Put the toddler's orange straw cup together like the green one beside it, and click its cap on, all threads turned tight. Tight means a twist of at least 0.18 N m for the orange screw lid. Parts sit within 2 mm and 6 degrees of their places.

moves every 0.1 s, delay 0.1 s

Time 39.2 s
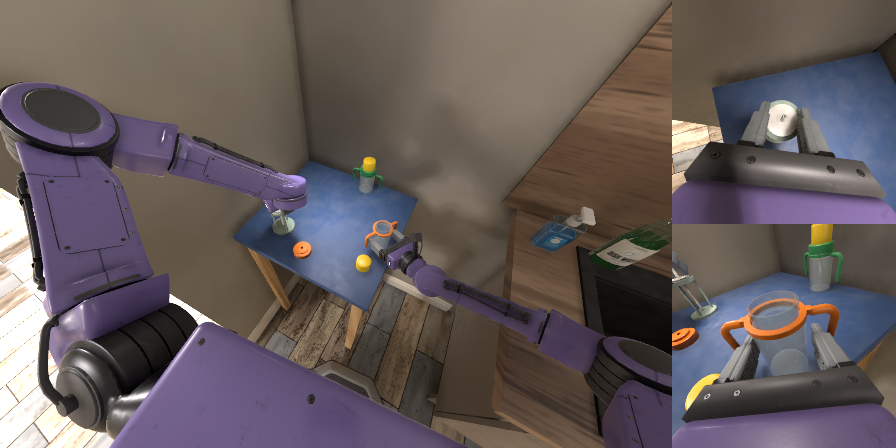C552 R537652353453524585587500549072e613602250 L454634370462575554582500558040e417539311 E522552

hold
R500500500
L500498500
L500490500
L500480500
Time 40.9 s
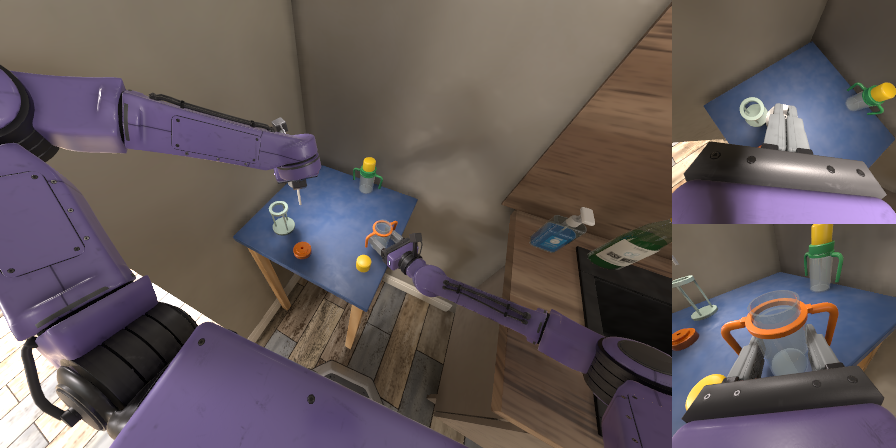C552 R537653353453524585587500549057e613602250 L477603366484574565597501523006e415527300 E522552

L567500485500525499500
L567502485499525499500
L568503485499525499500
L568503485500525499500
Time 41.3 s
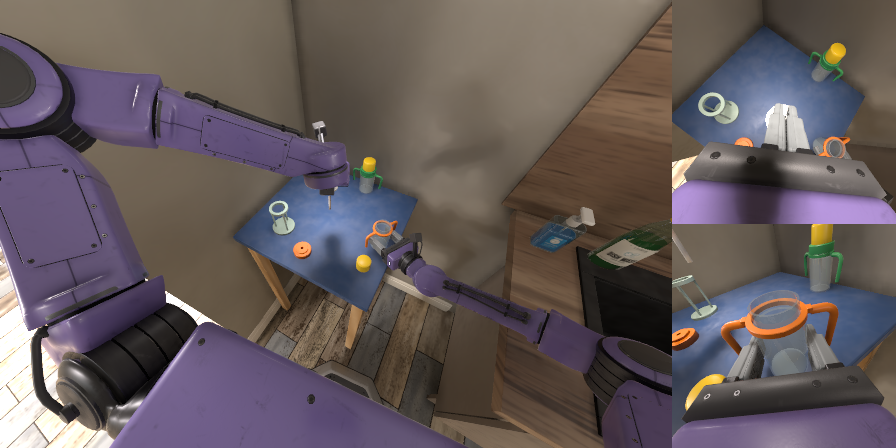C552 R537653353453524585587500549057e613602250 L500602360504575566600501493006e424527305 E522552

L567504484500525499500
L565505484500526499500e529507512
L559506485499526499500e525508511
L551507487500524499500
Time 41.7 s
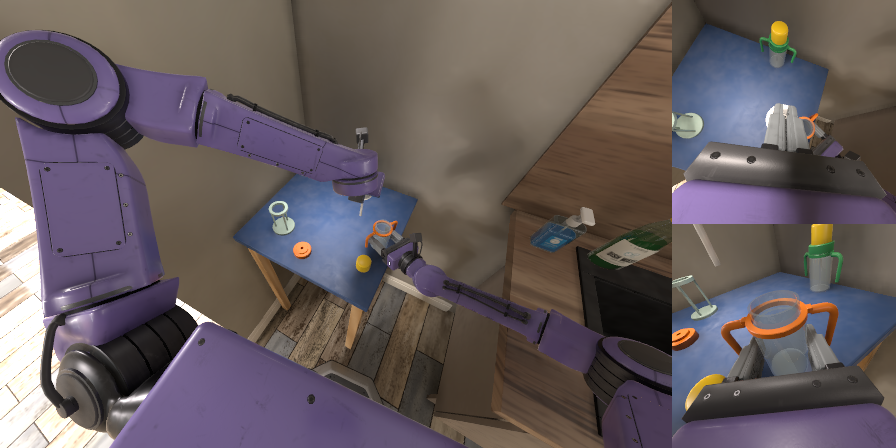C552 R537653353453524585587500549057e612602250 L524604355524575562593501464006e435528309 E522552

L535506491500518498500
L520505495500513499500
L509503498500508499500
L504502499
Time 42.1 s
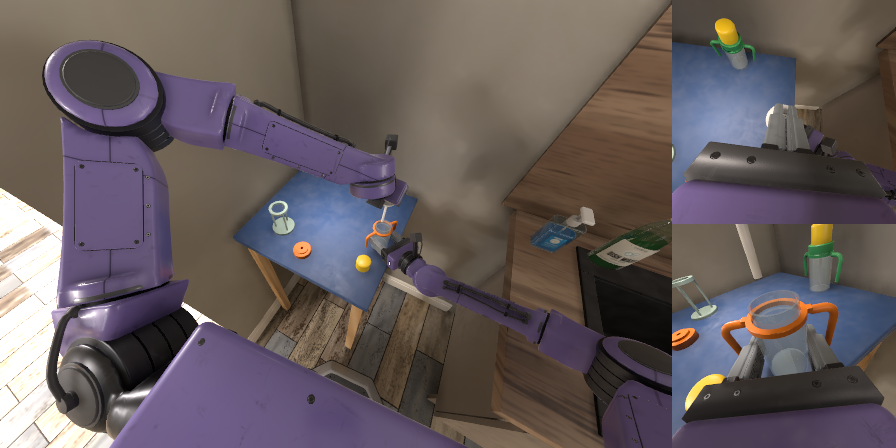C552 R537653353453524585587500549057e612602250 L538606351538575554582500442006e440531312 E522552

L502502499500502499500
hold
hold
hold
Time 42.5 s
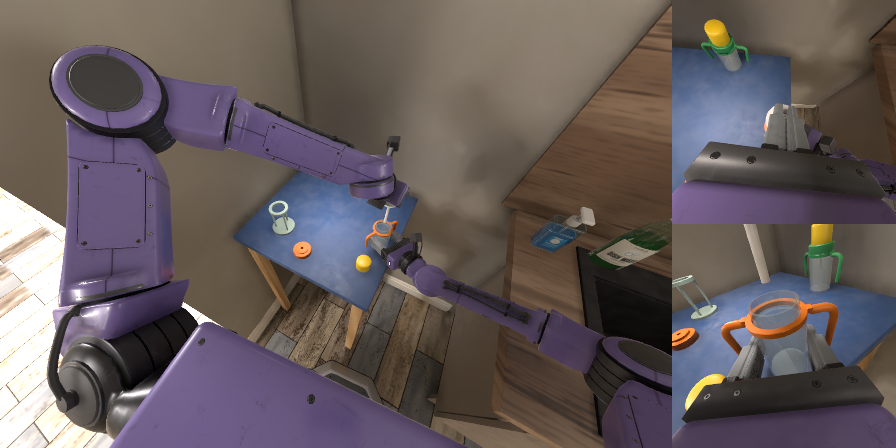C552 R537653353453524585587500549057e613602250 L539606351541574553579499439006e440532313 E522552

L500508500
L501518500500500501500
L501532500
L501541500
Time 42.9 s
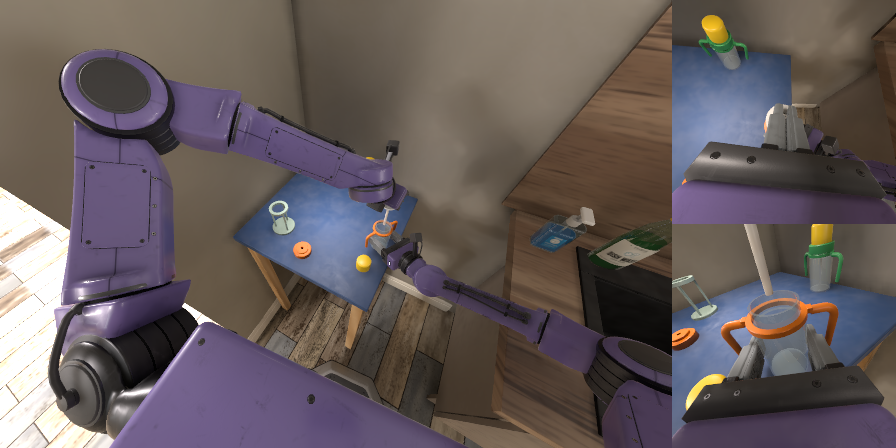C552 R537653353453524585587500549057e613602250 L539610351541575553579500439006e441533314 E522552

L500547500
L500546499
L500538500
L500528499
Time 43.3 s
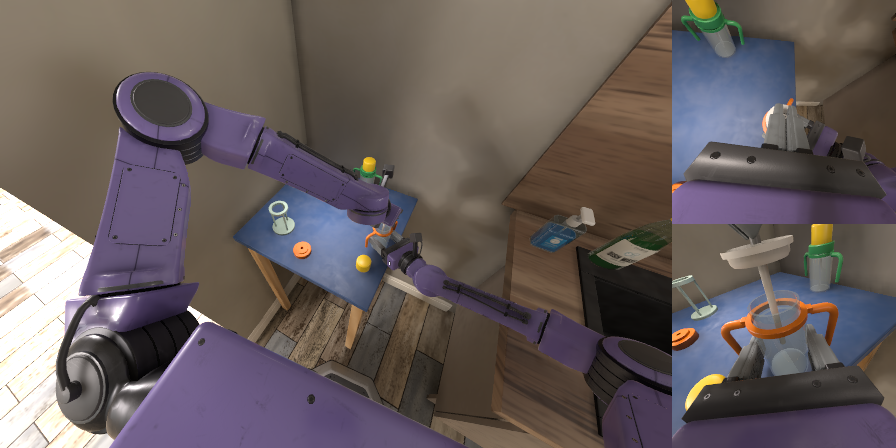C552 R537653353453524585587500549057e613602250 L540626351541575552579500439006e446539318 E522552

L500518500
L500511499
L499508500
L500506500
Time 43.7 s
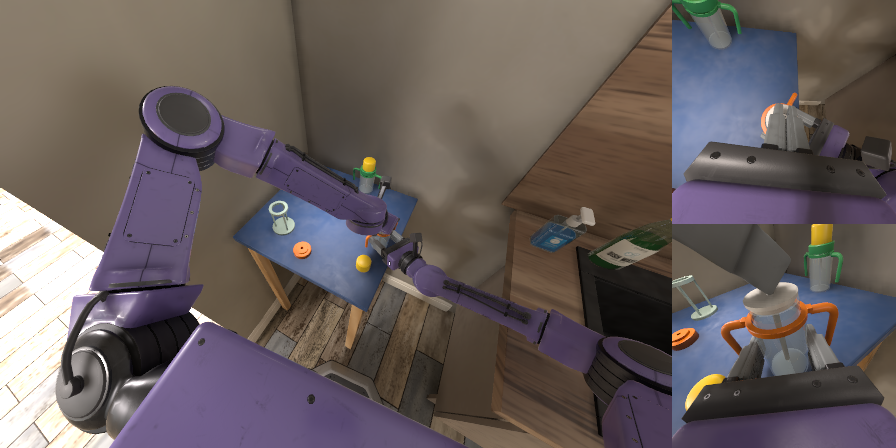C552 R537653353453524585587500549057e613602250 L540633351541575553579500439006e448544320 E522552

hold
L500502499
hold
hold
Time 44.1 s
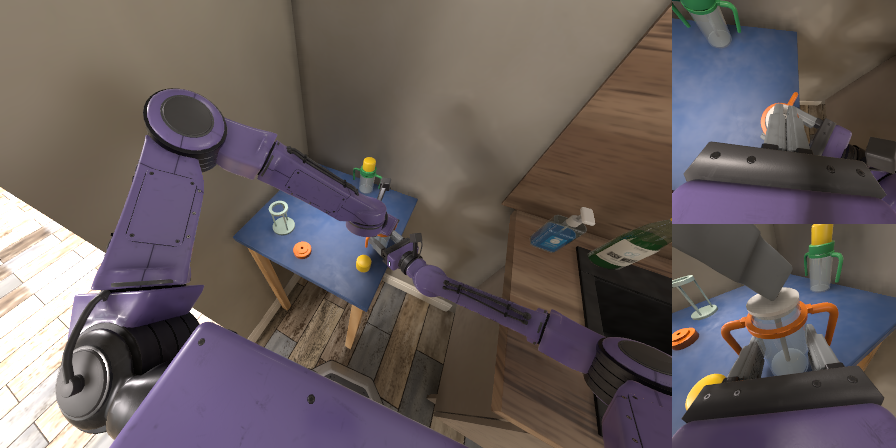C552 R537653353453524585587500549057e613602250 L540634351541574553579500439006e448545321 E522552

hold
L500501499499501500540
L500501499499501500540
L500500500500500500540
L500500500500500500539
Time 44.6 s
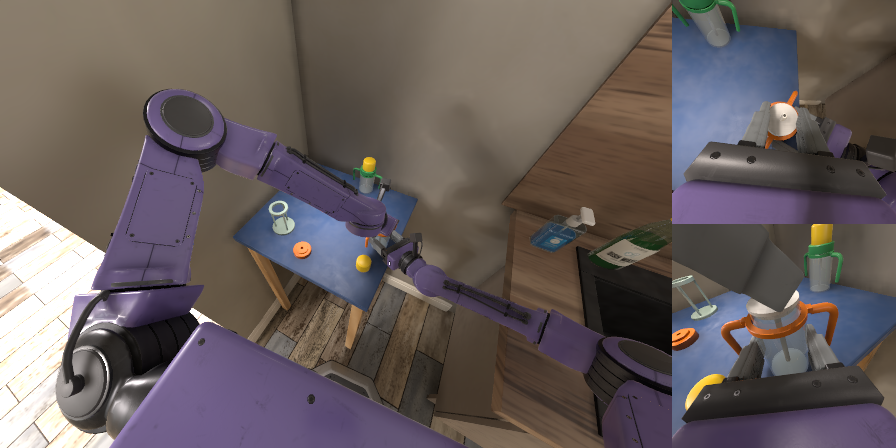C552 R537653353453524585587500549057e613602250 L540634351541575552579500438046e448545321 E522552

hold
hold
L499494499
L498485498500499500500
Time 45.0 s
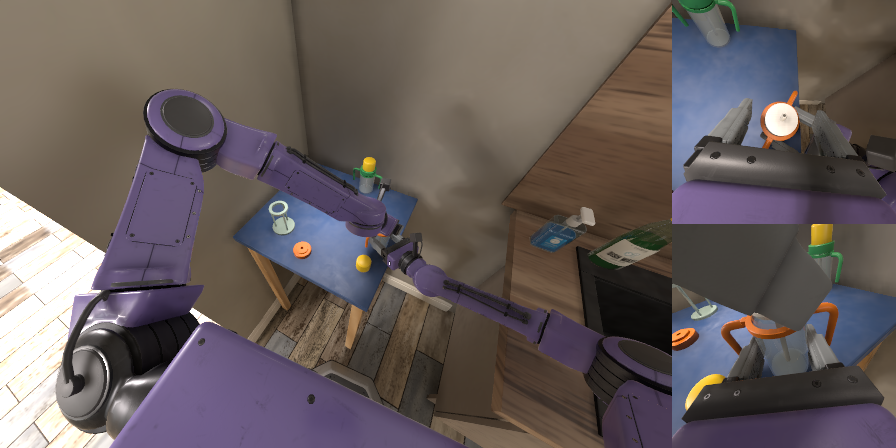C552 R537653353453524585587500549057e613602250 L540634351541575552579500438085e448545321 E522552

L489479496498501503500
L476481494494505508500
L460492493490509512500
L447505492488512514500
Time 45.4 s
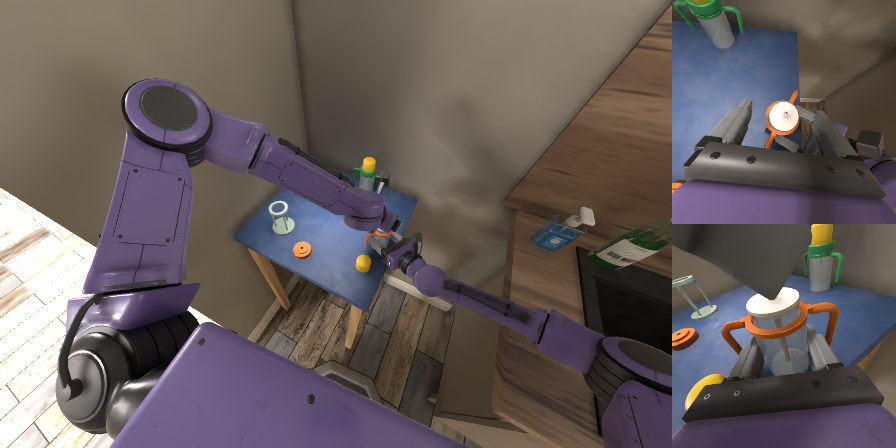C552 R537653353453524585587500549057e612602250 L536629349539577550578501437085e444541318 E522552

L439515492487512515500
L436521493488512515500
L436523492488511515500
L436524492488511514500
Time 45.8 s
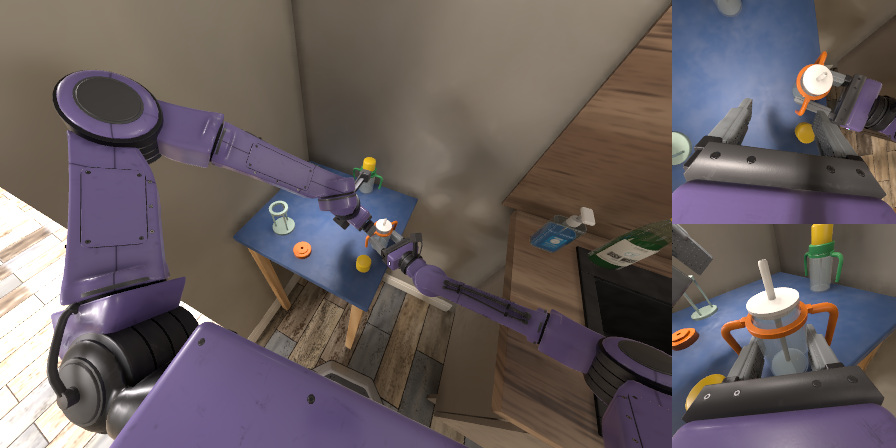C552 R537653353453524585587500549057e613602250 L517632347530589533568504427085e430538315 E522552

L435524492488510514500
L435525493488510514500
L437525492488510515500
L440525492488511515500
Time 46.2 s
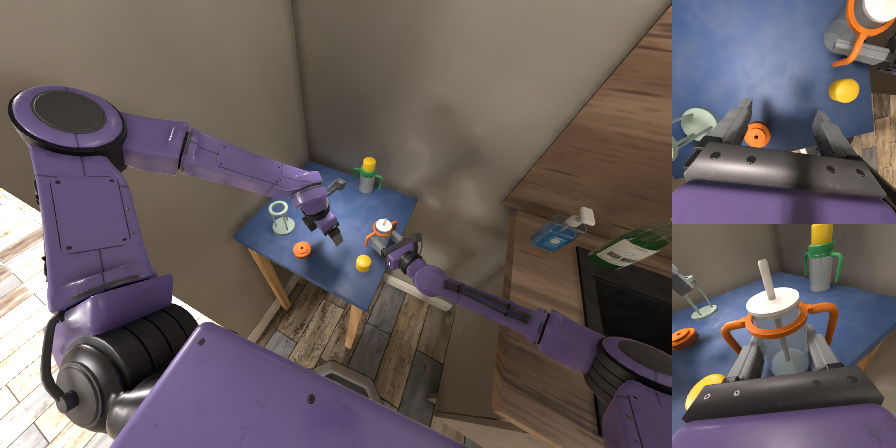C552 R537653353453524585587500549057e613602250 L494640344518597517557503418085e417541312 E522552

L450522494489510514500
L464518496491508512500
L479511497494506508500
L491505498
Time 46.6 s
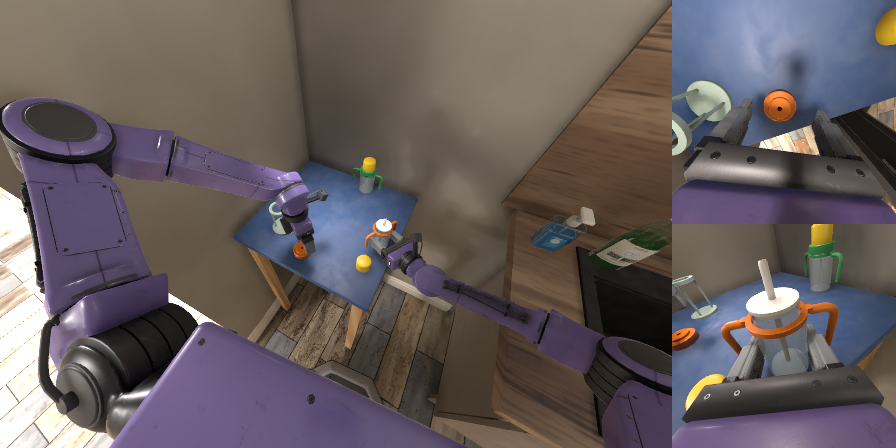C552 R537653353453524585587500549057e613602250 L476648342504600502546500411085e413544311 E522552

L497501499499501502500
hold
hold
hold
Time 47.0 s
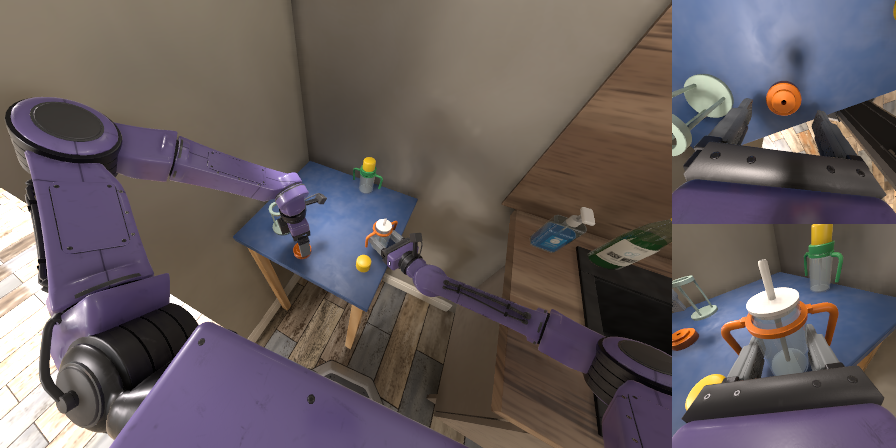C552 R537653353453524585587500549057e613602250 L474649342500600500544500410085e414544312 E522552

L500509500e505501503
L500517500
L501527501
L501529501
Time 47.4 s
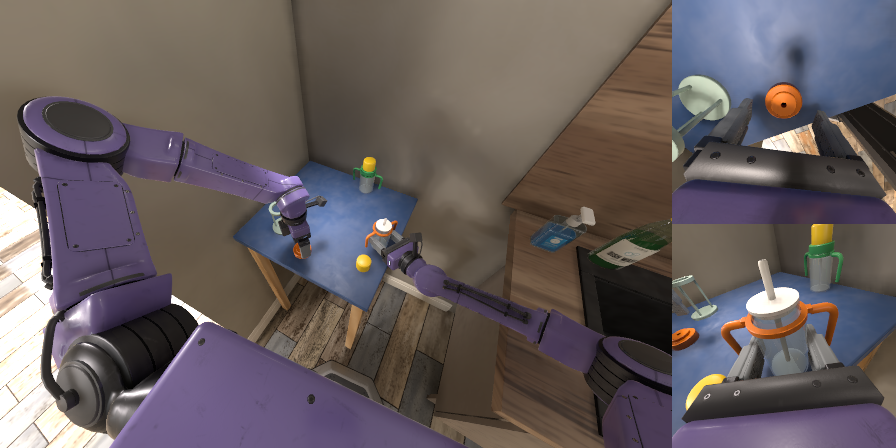C552 R537652353453524585587500549057e613602250 L474653342499600499544500410085e416544313 E522552

L501527501
L500520500
L500511500501500499500
hold
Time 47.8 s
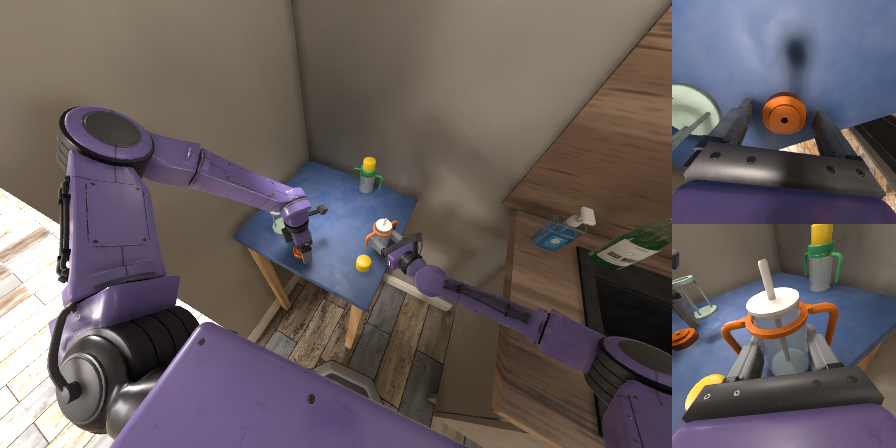C552 R537652353453524585587500549057e613602250 L474662342499600499544500410085e419549316 E522552

hold
hold
L500500500500500500469
hold
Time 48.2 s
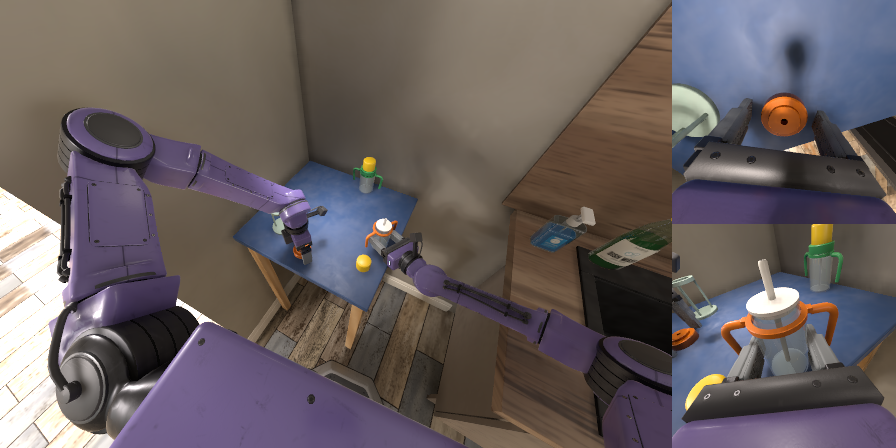C552 R537652353453524585587500549057e613602250 L474662342500600500544500410085e419549317 E522552

hold
hold
L500498499
L500492500500498500500
L502484500500494500500
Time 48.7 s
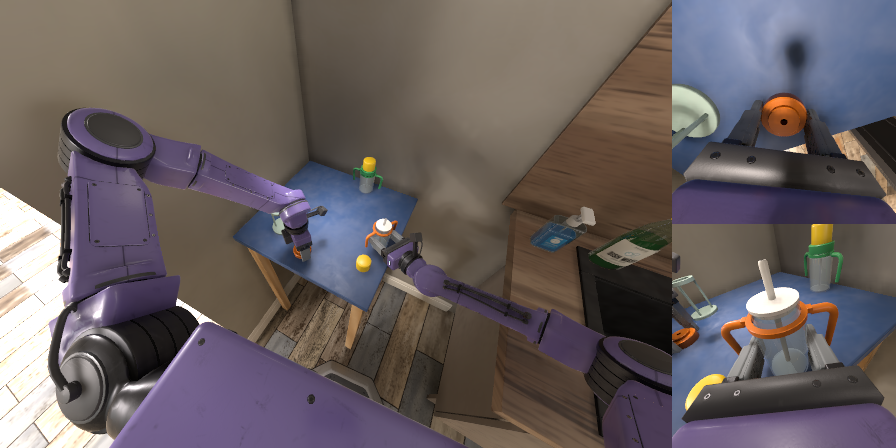C552 R537652353453524585587500549057e613602250 L474662342500600500544500410058e419549317 E522552

L506477501500486500500
L512473501500478500500
L518471502500472500500
L523472502500469500500
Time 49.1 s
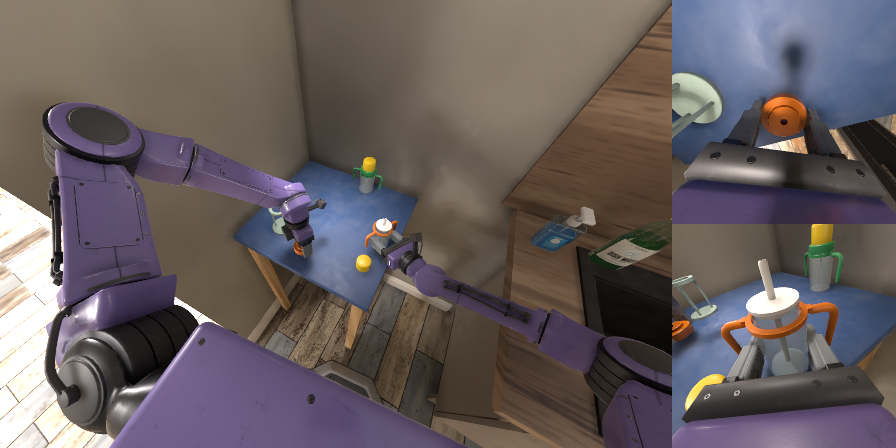C552 R537652353453524585587500549057e613602250 L476655342500600500556500417058e418546315 E522552

L526473503500468500500
L529475503500468500500
L531476504500468500500e523487502
L532478504500468500500
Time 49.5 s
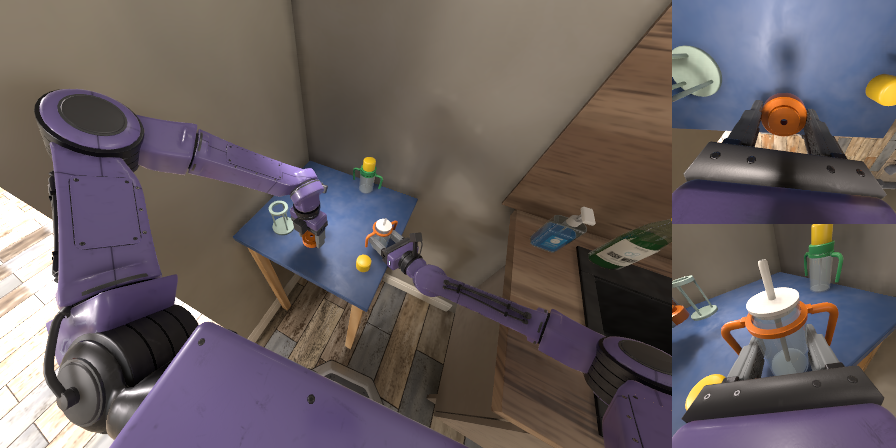C552 R537652353453524585587500549057e613602250 L484646343500600500583500445058e422542315 E522552

L532479504500468500500
L533479504500468500500
L533480503500468500500
L533481503500468500500
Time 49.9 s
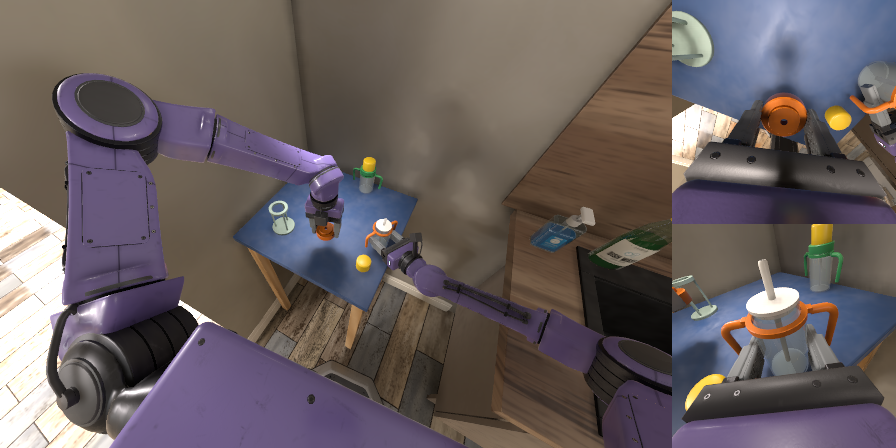C552 R537652353453524585587500549057e613602250 L496638345500600500598500481058e431539316 E522552

L533483503500468500500
L534483504500468499500
L534484504500468499500
L534485504500468500500
